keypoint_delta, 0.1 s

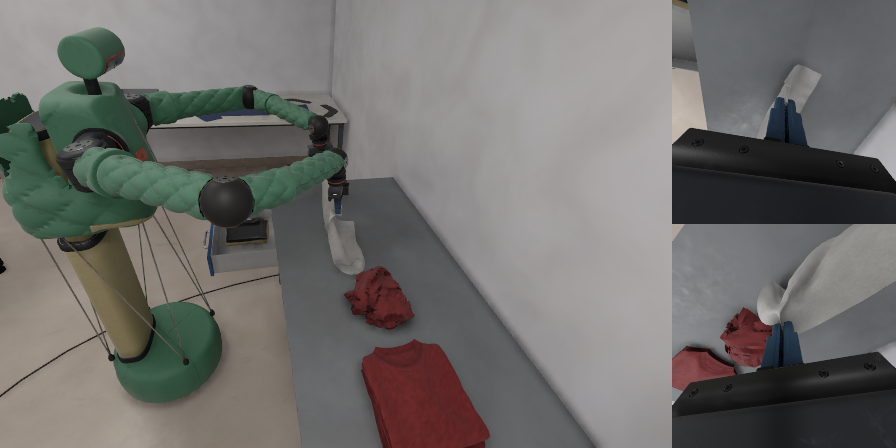R 47 712 1083, 10 99 2, 16 -4 99, 2. L -26 713 1415, 10 99 2, 97 -10 21, 2. Base. Camera 1814, 3 58 81, 100 -5 0

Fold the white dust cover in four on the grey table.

R526475508511498495507498505 L526473507504499501513499503 B500500500
